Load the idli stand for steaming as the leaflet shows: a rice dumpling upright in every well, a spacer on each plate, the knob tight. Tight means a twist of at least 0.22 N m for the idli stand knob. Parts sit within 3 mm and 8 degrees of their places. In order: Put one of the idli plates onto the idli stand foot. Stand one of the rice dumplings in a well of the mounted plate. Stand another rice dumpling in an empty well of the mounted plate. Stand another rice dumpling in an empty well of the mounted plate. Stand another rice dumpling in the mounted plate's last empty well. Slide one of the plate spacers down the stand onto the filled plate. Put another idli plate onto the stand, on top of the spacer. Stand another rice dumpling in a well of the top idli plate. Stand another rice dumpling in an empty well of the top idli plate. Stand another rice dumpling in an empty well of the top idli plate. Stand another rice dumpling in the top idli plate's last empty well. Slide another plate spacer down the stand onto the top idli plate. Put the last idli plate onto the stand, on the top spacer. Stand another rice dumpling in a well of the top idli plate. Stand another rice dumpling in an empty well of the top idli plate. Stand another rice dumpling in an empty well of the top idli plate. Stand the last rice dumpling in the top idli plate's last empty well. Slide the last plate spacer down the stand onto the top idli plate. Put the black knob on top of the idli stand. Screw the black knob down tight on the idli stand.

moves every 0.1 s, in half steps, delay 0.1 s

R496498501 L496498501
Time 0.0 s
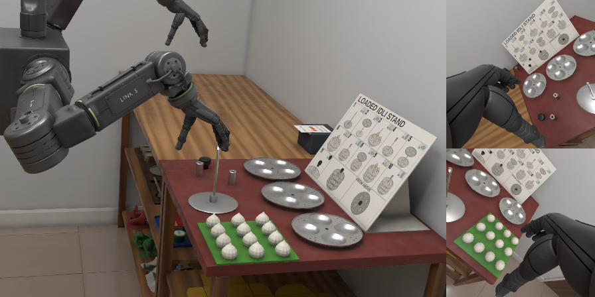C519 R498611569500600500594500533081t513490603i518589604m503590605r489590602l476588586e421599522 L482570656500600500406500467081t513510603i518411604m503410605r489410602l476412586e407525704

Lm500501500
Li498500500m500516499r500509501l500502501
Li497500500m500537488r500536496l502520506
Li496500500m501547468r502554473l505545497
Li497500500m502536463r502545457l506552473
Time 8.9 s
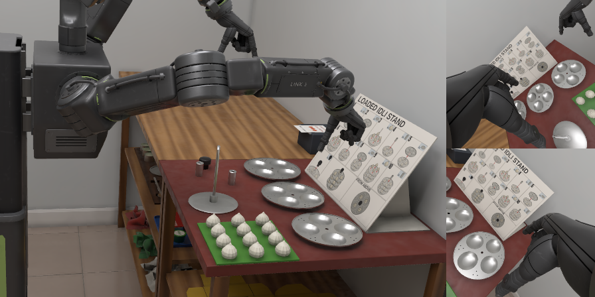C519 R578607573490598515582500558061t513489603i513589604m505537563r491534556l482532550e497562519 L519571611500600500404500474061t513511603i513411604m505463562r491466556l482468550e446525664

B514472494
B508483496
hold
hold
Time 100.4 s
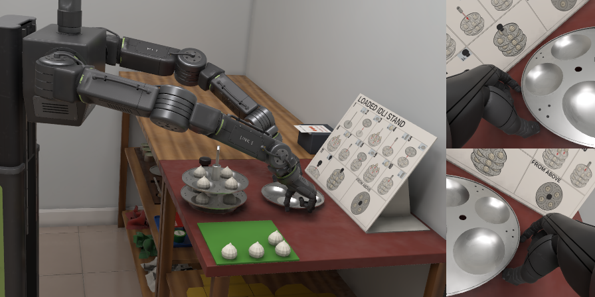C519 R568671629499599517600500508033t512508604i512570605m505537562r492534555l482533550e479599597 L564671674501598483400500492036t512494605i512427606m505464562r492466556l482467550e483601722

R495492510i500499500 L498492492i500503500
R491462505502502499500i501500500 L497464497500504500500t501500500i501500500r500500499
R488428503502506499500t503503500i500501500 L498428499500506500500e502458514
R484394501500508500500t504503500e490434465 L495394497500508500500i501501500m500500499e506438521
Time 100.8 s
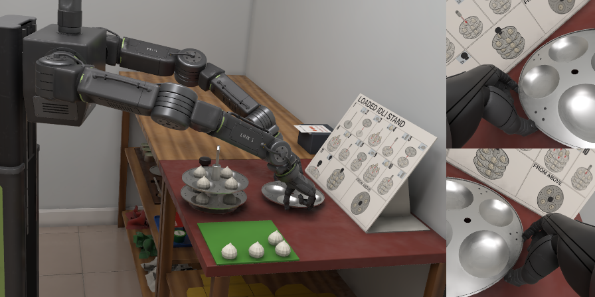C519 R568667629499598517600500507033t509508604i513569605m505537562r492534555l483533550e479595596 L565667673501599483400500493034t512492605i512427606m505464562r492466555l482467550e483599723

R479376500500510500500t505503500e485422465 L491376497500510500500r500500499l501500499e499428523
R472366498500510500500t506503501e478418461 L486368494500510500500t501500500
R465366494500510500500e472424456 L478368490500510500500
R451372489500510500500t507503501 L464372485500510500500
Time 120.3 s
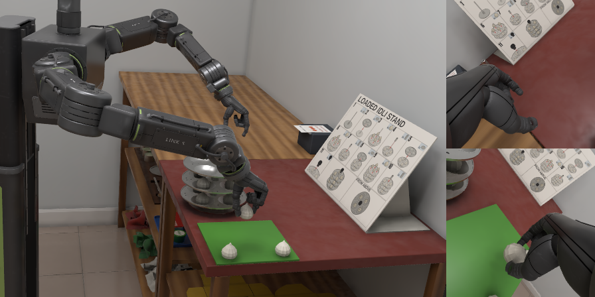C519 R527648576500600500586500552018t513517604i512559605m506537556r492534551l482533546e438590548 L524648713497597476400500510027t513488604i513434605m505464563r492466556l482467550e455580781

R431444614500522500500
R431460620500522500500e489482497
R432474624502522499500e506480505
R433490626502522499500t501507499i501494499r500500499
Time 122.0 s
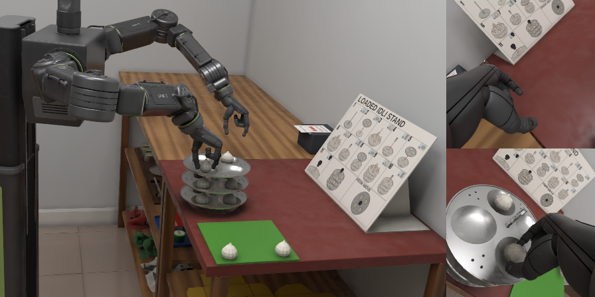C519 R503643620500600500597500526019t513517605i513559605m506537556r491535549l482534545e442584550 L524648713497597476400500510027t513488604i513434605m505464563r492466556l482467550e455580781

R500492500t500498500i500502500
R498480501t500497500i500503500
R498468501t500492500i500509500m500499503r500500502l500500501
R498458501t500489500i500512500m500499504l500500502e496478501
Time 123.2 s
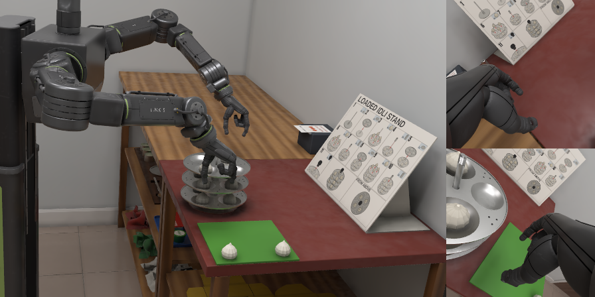C519 R512644592499600501596501527037t513505605i513573605m506537562r491535554l481534549e428588544 L524648713497597476400500510027t513488604i513434605m505464563r492466556l482467550e455580781

R530554368499464498500r500499501
R526556367499456498500l500499501e505512503
R523556372499460496500e518512505
R519554382499470496500e525512507
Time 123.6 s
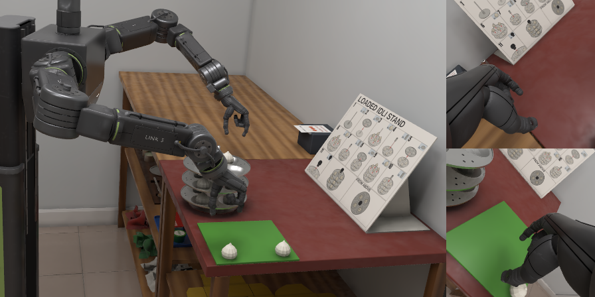C519 R517652573499600501589501545037t513505605i513573605m506537562r491534555l482533550e427590544 L524648713498597476400500510027t513488604i513434605m505464563r492466556l482467550e455580781

R515542410
R507524446497492497500
hold
hold
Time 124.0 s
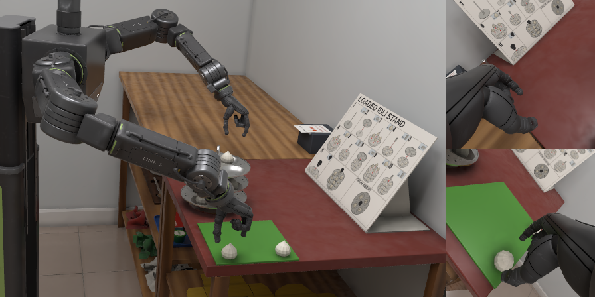C519 R520659558500600500584500554037t513505605i513573605m506537562r491534555l482533550e430592545 L524648713497597476400500510027t513488604i513434605m505464563r492466556l482467550e455580781

hold
R499498502500500500500
hold
hold
R496516501t500502500i500498500
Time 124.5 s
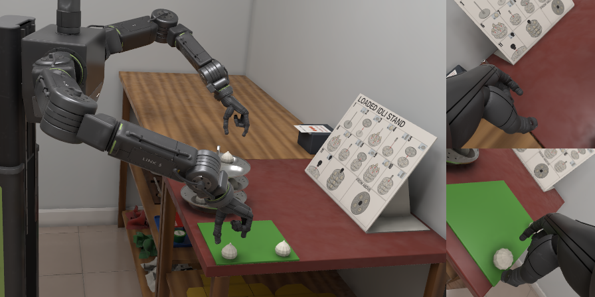C519 R520659558500600500584500554037t513505605i513573605m506537562r491534555l482533550e431592545 L524648713497597476400500510027t513488604i513434605m505464563r492466556l482467550e455580781

R496534501t500504500i500495500
R496548501t500504500
R499548502500500500500t500504500i500495500
R499534502t500504500i500495500
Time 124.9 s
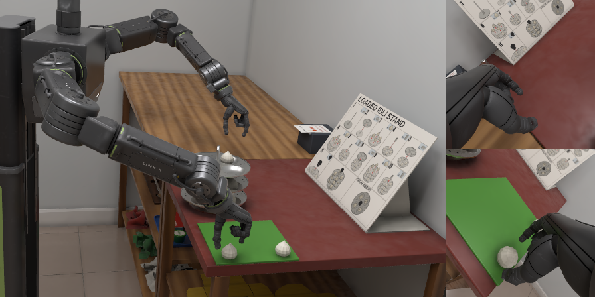C519 R519664558500600500584500554032t513508605i513569605m506537562r491534555l482533550e432594545 L524648713497597476400500510027t513488604i513434605m505464563r492466556l482467550e455580781

Rt500504500i500495500
Rt500504500i500495500
R496500501t500504500i500495500
Rt500504500i500495500
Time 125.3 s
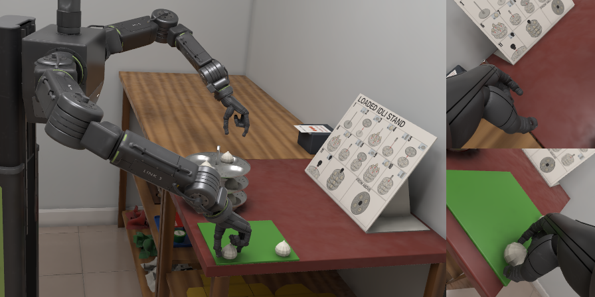C519 R520668558500600500584500554024t513513605i513563605m506537562r491534555l482533550e433595546 L524648713497597476400500510027t513488604i513434605m505464563r492466556l482467550e455580781

Rt500504500i500495500
R498498501t500501500i500499500
R498496501t500504499i501495499r500500499l501500499
R498486501t500506499i501494499m500500498r500500498l501500498
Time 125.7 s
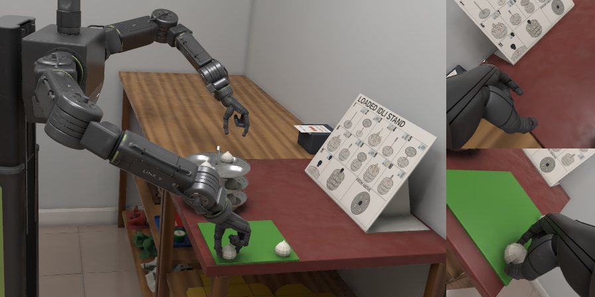C519 R519668558500600500584500554021t513515605i513560606m506537562r491534555l482533550e433595546 L524648713497597476400500510027t513488604i513434605m505464563r492466556l482467550e455580781

R497470505500498500500t500507499i501493499m500500497r500500497
R483444522500488500500i500493499l500500498
R467422545500474500500m500500497r500500498l500500498
R451408567500462500500m500500497r500500498
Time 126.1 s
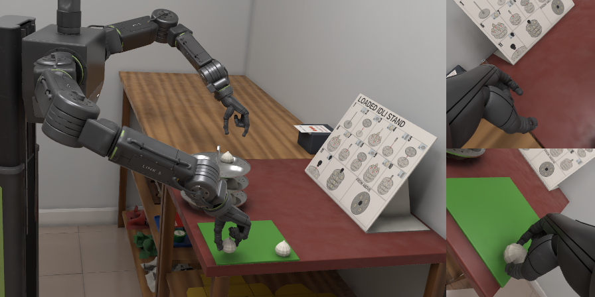C519 R518661561500600500581500559019t513516604i513559605m506537559r492533553l482533547e430593544 L524648713497597476400500510027t513488604i513434605m505464563r492466556l482467550e455580781

R439406585500456500500l500501498
R437410598501452502500
R437416606501450502500
R444424614501450502500m500500499r500501499e499482502
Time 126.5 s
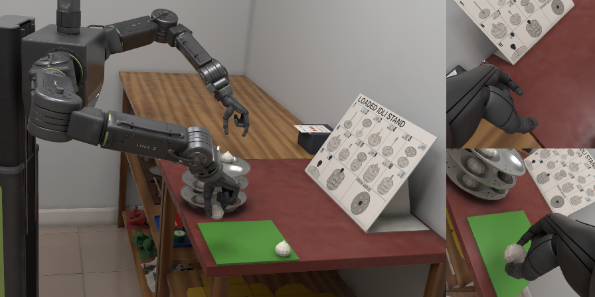C519 R509648573501600499566500575018t513516604i513558605m506537556r492533551l482534546e424592543 L524648713497597476400500510027t513488604i513434605m505464563r492466556l482467550e455580781

R451432623501450502500e516476506
R462440632501450502500
R470446638502448501500t501507499i501494499r500501499
R477454642502448501500
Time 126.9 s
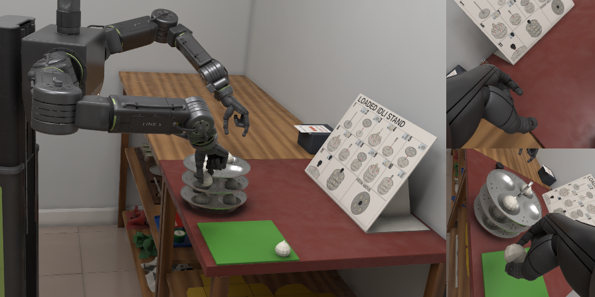C519 R501636596500600499539501592018t513517604i513558605m506537556r492534550l482534545e427588544 L524648713497597476400500510027t513488604i513434605m505464563r492466556l482467550e455580781

R484460642502448501500
R487470646501450502500
R489480647501450502500e602468556
R491502640502452499500e602476564
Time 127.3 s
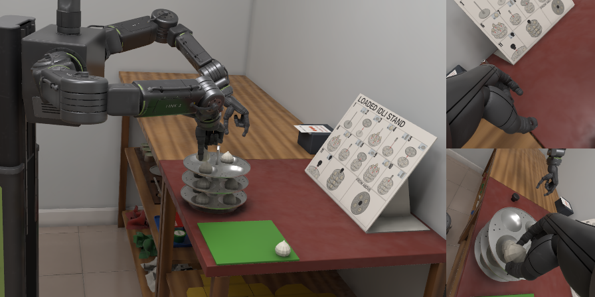C519 R499631619500600499511501599017t513517604i513558605m506537556r492535550l482534545e441583550 L524648713497597476400500510027t513488604i513434605m505464563r492466556l482467550e455580781

R493524625502456499500e594490564
R493552596502466499500e577512555
R494568564502476499500e556520542
R496556535502486499500e535524525
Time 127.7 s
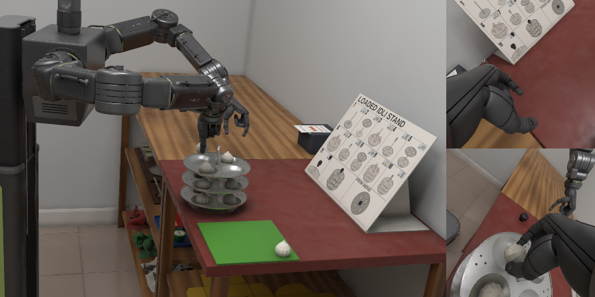C519 R499637637500600499490501600017t513518604i513557605m506537556r492535550l482534545e455582559 L524648713497597476400500510027t513488604i513434605m505464563r492466556l482467550e455580781

R496534516e516512512
Re508508506
hold
hold
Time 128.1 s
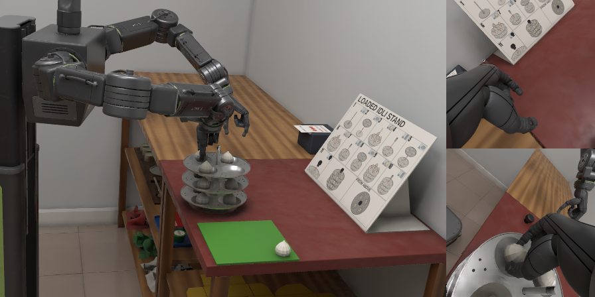C519 R499642638500600500487500599017t513518604i513557605m506537556r492535550l482534545e457584561 L524648713497597476400500510027t513488604i513434605m505464563r492466556l482467550e455580781

hold
R498504501t500503500i500497500
R499510502t500499500i500500501
R499506502i500501500
R499498502t500498500i500501500
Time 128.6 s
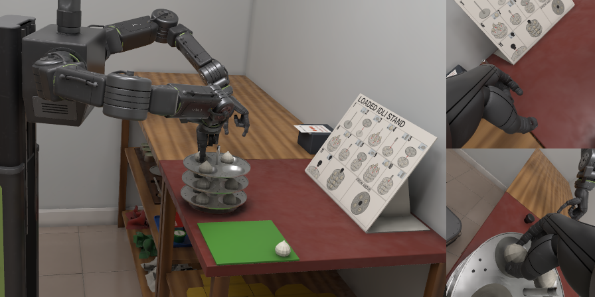C519 R499643639500600500487500599018t513517604i513559606m506537556r492535550l482534545e457585561 L524648713497597476400500510027t513488604i513434605m505464563r492466556l482467550e455580781

R498486501t500498500i500502499
R498476499t500497500i500503500
R498464499t500492500i500510500m500500503r500500502l500500501
R498454494500502500500t500489500i500513500m500500505
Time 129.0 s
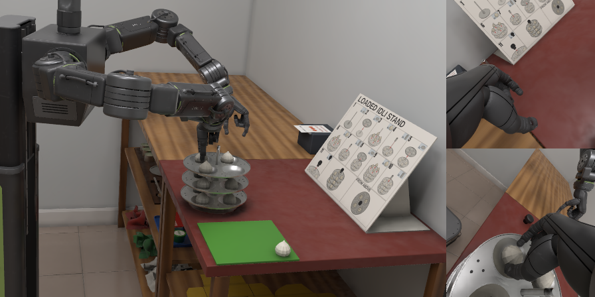C519 R499640639500600500487500599024t513513604i513563606m506537556r492535550l482534545e456584561 L524648713497597476400500510027t513488604i513434605m505464563r492466556l482467550e455580781

R500448471500514500500t500492500
R499450440500528500500m499500504r500500502l500500501e449482463
R501460412500540500500l500500501e431488451
R499472398500546500500l500500501e420498447
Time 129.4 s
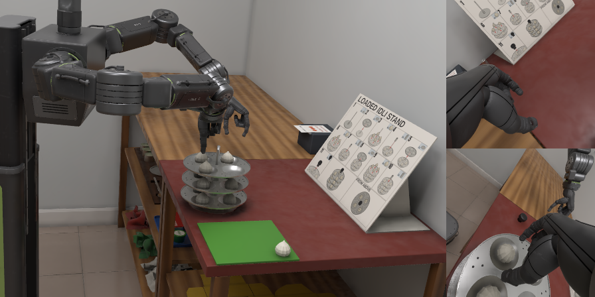C519 R499633633500600500497500600037t513505604i513573606m505536561r492535552l482534547e453582558 L524648714497597476401500510027t513488604i513434605m505464563r492466556l482467550e455580781

R502484393500548500500m500500501r500500502l500500501e418510449
R504490393501548502500l500500501e420514455
R509496395500548500500l500500501
R513500396500548500500r500499502l501499502
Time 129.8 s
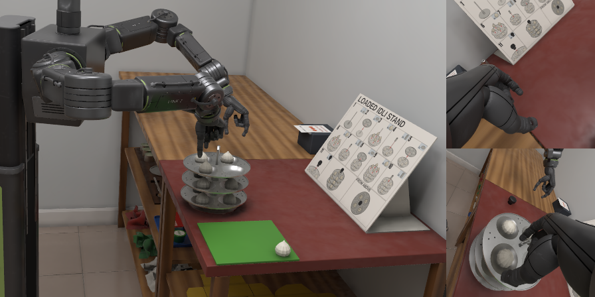C519 R500630613500600501527499596037t513505604i513573606m505536562r492535554l481534548e436583548 L524648713497597476400500510027t513488604i513434605m505464563r492466556l482467550e455580781

R522508398498550501500r500499501l501499502
R531514401498550501500
R544520408498550501500
R554526415500548500500
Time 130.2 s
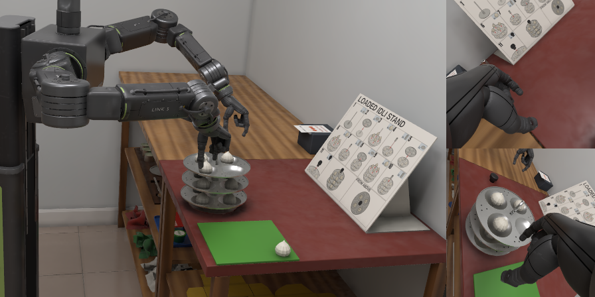C519 R505632597500600500553500585037t513505604i513573606m505536562r492534555l482533550e428586544 L524648713497597476400500510027t513488604i513434605m505464563r492466556l482467550e455580781

R563532423499548498500
R569536430498548499500
R574540439498548499500e535494513
R579542443498550499500
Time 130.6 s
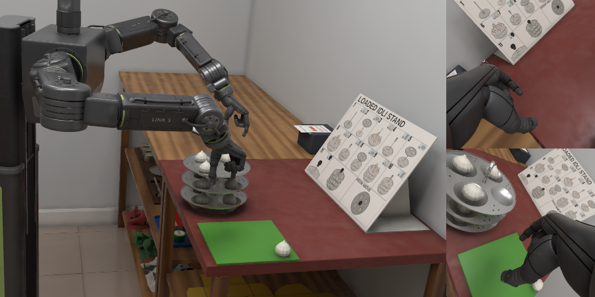C519 R516638584499600501574500567037t513505604i513573606m505536562r492534555l482533550e430587545 L524648713497597476400500510027t513488604i513434605m505464563r492466556l482467550e455580781

R581544451499550498500
R585546454498550499500
R584548459498548499500
R586548460497548497500
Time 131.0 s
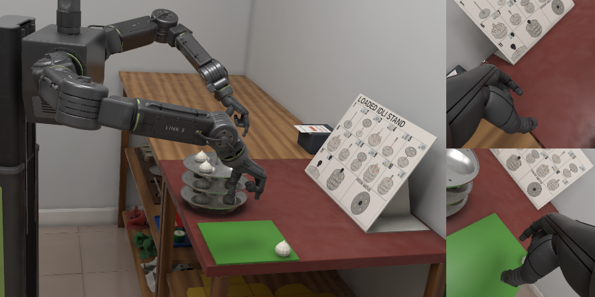C519 R530645576499600501590501544037t513505604i513573606m505536562r492534555l482533550e439587549 L524648713497597476400500510027t513488604i513434605m505464563r492466556l482467550e455580781

R584548461499548496500e573504541
R582550461499548496500
R579554464497546497500
R574554468497542497500
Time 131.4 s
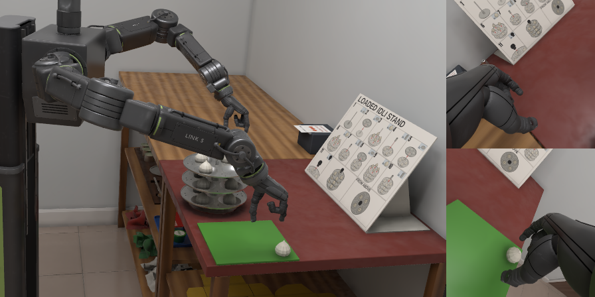C519 R542653570499600501598501521037t513505604i513573606m505536562r492534555l482533550e447587553 L524648713498597476400500510027t513488604i513434605m505464563r492466556l482467550e455580781

R550538479498530499500
R526520490
R508506500
hold
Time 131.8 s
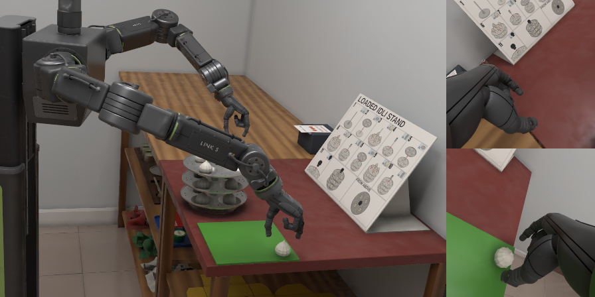C519 R550659566499600500600501505037t513505604i513573606m505536562r492534555l482533550e457590560 L524648713497597476400500510027t513488604i513434605m505464563r492466556l482467550e455580781

R499498502499500498500
hold
R501508502t500505500i500496500
R501526504
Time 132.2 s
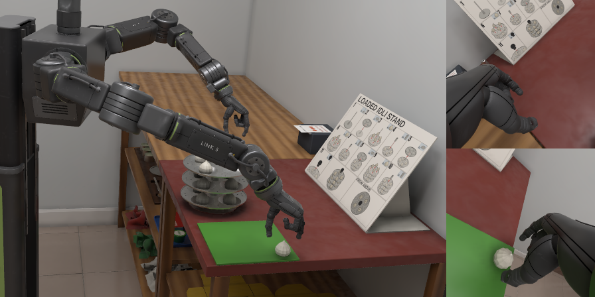C519 R551659566500600500600500505036t513506604i513572606m505536562r492534555l482533550e457591560 L524648713497597476400500510027t513488604i513434605m505464563r492466556l482467550e455580781

R501542504499498498500
R499550502t500504500i500496500
R499542502499498498500t500504500i500496500
Rt500504500i500495500
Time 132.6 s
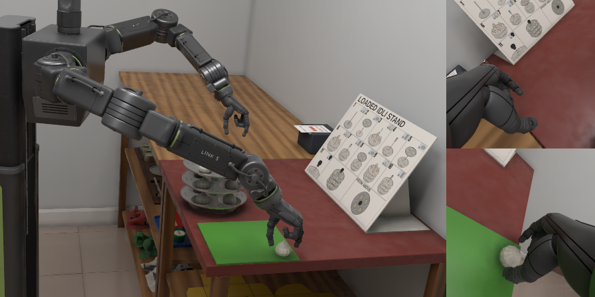C519 R551667567501600500600499506028t513511604i513567606m505536562r492534555l482533550e458595562 L524648713497597476400500510027t513488604i513434605m505464563r492466556l482467550e455580781

Rt500504500i500495500
R498502501t500504500i500494500
Rt500504500i500494500
Rt500504500i500494500
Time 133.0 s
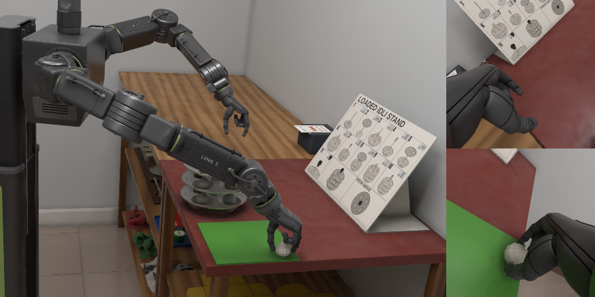C519 R551668567501600500600499506021t513515605i513561606m505536562r492534555l482533550e459596562 L524648713497597476400500510027t513488604i513434605m505464563r492466556l482467550e455580781

R496498501t499501500i500497499
Rt500506499i501493498m500500498r500500499l500500499
R496492501m500500497r500500497l500500498
R498480501t500507499
R491458513i500494499m500500497l500500498e496470495 Le503498497
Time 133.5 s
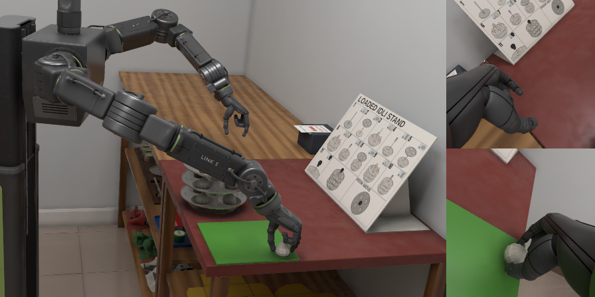C519 R551668567501600500600499506019t513516604i513559605m505536560r492534554l482533549e458595562 L524648713497597476400500510027t513488604i513434605m505464563r492466556l482467550e455580781

R480436533500498500500m500500497r500500498l500500498e483458484
R469420557500494500500t501506499r500500498e472452477
R457412575500488500500
R451414589500486500500m500501498r500501498l500501499
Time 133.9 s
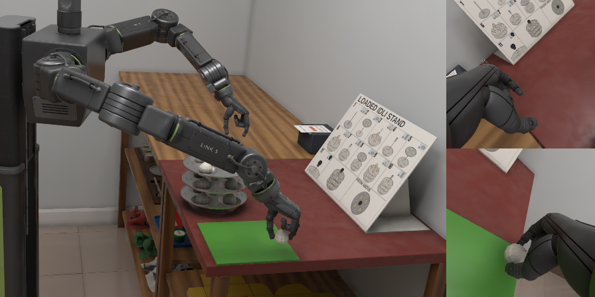C519 R548658572501600500600499508018t513517604i513559605m505536557r492534551l482533546e454588558 L524648713497597476401500510027t513488604i513434605m505464563r492466556l482467550e455580781

R445420597500484500500
R443432604501482502500
R440442609501482502500e486464496
R438454616501482502500
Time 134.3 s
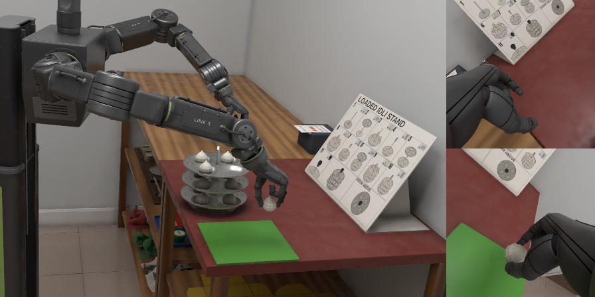C519 R540646588501600499599499517018t513517604i513558605m505537555r492535550l482534546e449582555 L524648713497597476400500510027t513488604i513434605m505464563r492466556l482467550e455580781

R435466619501484502500
R434478622501488502500
R434486622
R438496614
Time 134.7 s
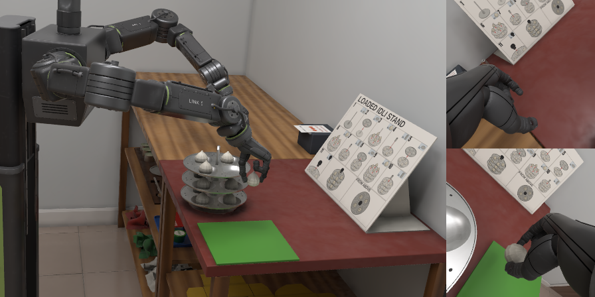C519 R530640607501600499597499525018t513517604i513558605m505537555r492535550l482534546e450578556 L524648713497597476400500510027t513488604i513434605m505464563r492466556l482467550e455580780

R444506602502498499500e528492523
R456512578e528494525
R472508546
R487504520
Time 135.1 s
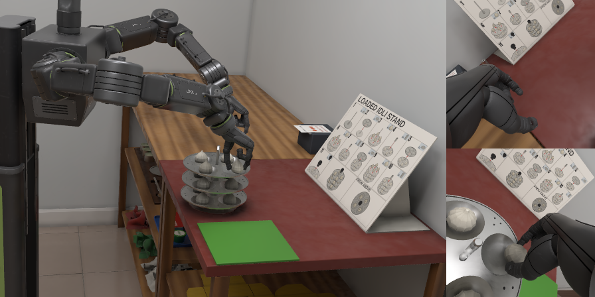C519 R522641622501600500597499525018t513517604i513558605m505537555r492535550l482534546e453577559 L524648713497597476400500510027t513488604i513434605m505464563r492466556l482467550e455580780

hold
hold
hold
Rt500506499l500500499
hold
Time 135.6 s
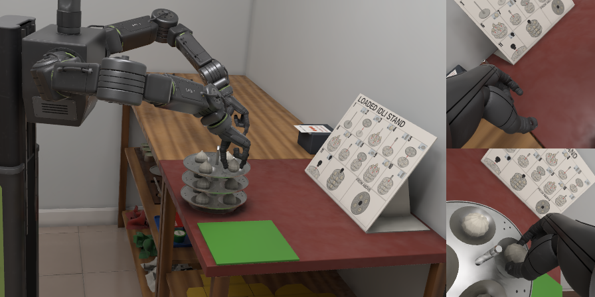C519 R521642624501600500597499526017t513518604i513558605m505537555r492535550l482534545e454577560 L524648713497597476400500510027t513488604i513434605m505464563r492466556l482467550e455580781

R498500499
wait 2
R496506499t500503500i500497500 L494486502504504499500
R496510499t500499500i500499500 L490474503508506498500
R496506499i500501500 L487458504512508497500
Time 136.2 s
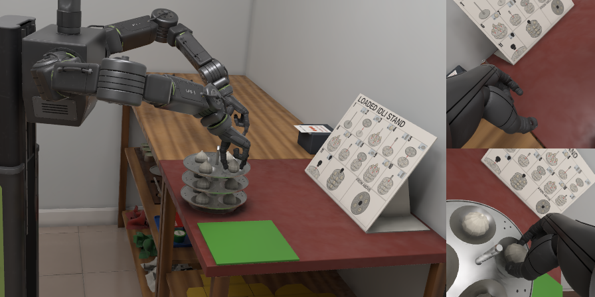C519 R521643624501600500597499526018t513517604i512559605m505537555r492535550l482534545e454577560 L524646714498597478401500512027t513488604i513434605m505464563r492466556l482467550e455579781

R496496499t500498500i500502500 L484450503514510498500
R498484499t500498500i500503500 L482442503516510497500
R498474499t500497500i500503500 L480440504516512497500
R498464501t500495500i500507500m500499503r500500502l500500501 L481438506516512497500
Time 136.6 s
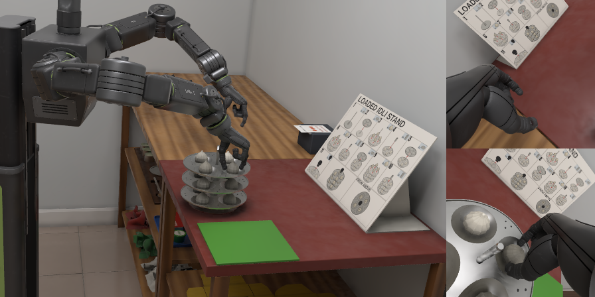C519 R520641624501600500597499526022t513515604i512561605m505537555r492535550l482534545e453577560 L521638714498599486401501517027t513488604i513434605m505464563r492466556l482467550e452575781

R496452499t500496500m500500504l500500502 L481440506516512497500
R490438495m500500505l500500503 L481442506516512497500
R480430489501500502500m500500504r500500502 L481444506516512497500
R475426485e469470488 L482450503514510498500
